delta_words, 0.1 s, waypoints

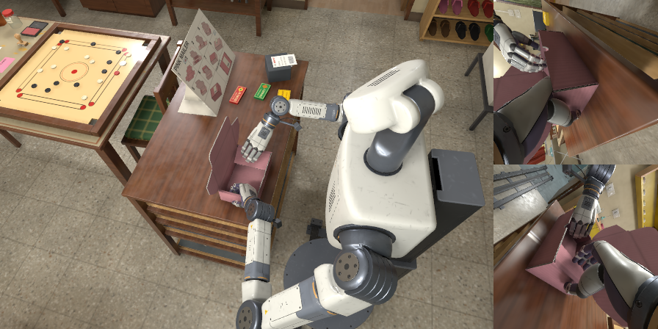R -43 1078 734, -43 90 0, -34 -15 -93, 48, tips 16 15 124, 21 76 125, 4 80 126, -13 75 122, -27 77 109. L -112 1125 553, -67 73 14, -27 -7 -96, 5, tips 9 -37 123, 20 -56 125, 3 -57 124, -12 -56 120, -27 -62 109. Base. Camera 1965, -5 84 54, 100 7 0

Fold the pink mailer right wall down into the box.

R left 8 down 10 tipaway 9 tipleft 3 close 14t499504500i500501500m499501500r500500500l500500500 L right 1 down 4 away 1 tipaway 0 close 5t504479492i500507497m501502499r500503499l500500500 B500501500
